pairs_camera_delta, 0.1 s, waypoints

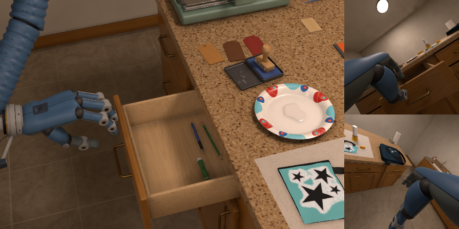R -256 299 752, 4 69 72, 87 33 -37, 154, tips 26 -17 196, 37 167 199, 7 168 200, -22 168 194. L -198 57 1375, 66 38 65, -70 62 36, 50, tips 26 -37 197, 37 -113 199, 7 -113 199, -22 -114 194. Camera 1176, -4 -70 -72

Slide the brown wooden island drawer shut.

R: position x=+0 y=+0 z=+0 rotation rx=-0.1 ry=+0.1 rz=-0.1 | L: position x=-13 y=+11 z=+4 rotation rx=-0.3 ry=+1.2 rz=-0.4 thumb thumb_x=+0 thumb_y=+0 thumb_z=+0 index index_x=+0 index_y=+1 index_z=+0 middle middle_x=+0 middle_y=+1 middle_z=+0 ring ring_x=+0 ring_y=+1 ring_z=+0
